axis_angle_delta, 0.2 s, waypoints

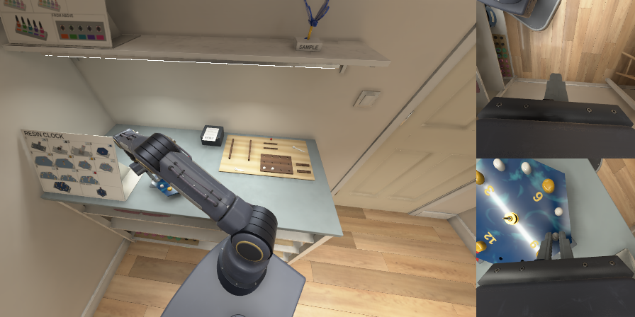R 588 -182 50, -31 1 -95, 4 100 0, 12. L 171 381 251, 1 0 -100, -48 88 -1, 0. Base. Head -54 49. Camera 17 -62 686, 39 -53 -75, -81 -59 0

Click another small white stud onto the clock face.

right position: 0.3 -0.1 1.2; gripper: 0.0
left position: 0.1 0.0 0.1; rotation: 0.07 -0.19 -0.98 0.9
base: 0.0 0.0 0.0
head: 0.1 0.0
